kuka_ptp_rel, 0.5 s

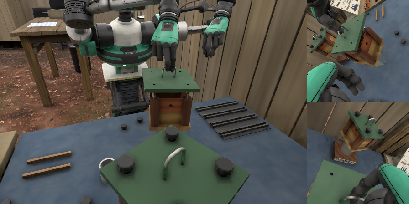R joints 128 2 -95 68 80 -98 89, 578 47 305, 0 0 -100, 88 -47 0, 0, tips 16 42 124, 23 49 125, 8 49 125, -10 43 56, -22 42 51. L joints 117 83 -76 114 112 -79 -24, 446 282 295, 13 7 -99, -54 84 -1, 22, tips 15 -28 125, 24 -65 125, 6 -66 125, -10 -40 66, -22 -39 59. Torso joints 198. Base. Camera 1098 -172 513, -82 26 -51, 30 95 0

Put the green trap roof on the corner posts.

R: PTP_REL {A1 -0.31, A2 -1.37, A3 -0.11, A4 -1.46, A5 -0.10, A6 -0.32, A7 0.13}
L: PTP_REL {A1 -0.06, A2 0.16, A3 -0.03, A4 -0.08, A5 0.09, A6 0.03, A7 -0.23}
L: GRIP(22.2)
